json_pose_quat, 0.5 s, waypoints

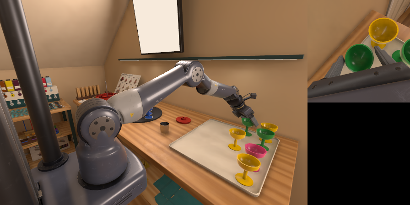R 829 -218 94, 53 -38 -75, -58 -82 0, 84. Base. Camera -67 -383 445, 64 70 -30, 73 -68 -2
{"arm": {"position": [0.829, -0.218, 0.094], "rotation": [0.108, 0.892, -0.284, 0.334], "gripper": 0.084}, "base": [0.000, 0.000, 0.000]}

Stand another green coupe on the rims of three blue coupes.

{"arm": {"gripper": 0.065}}
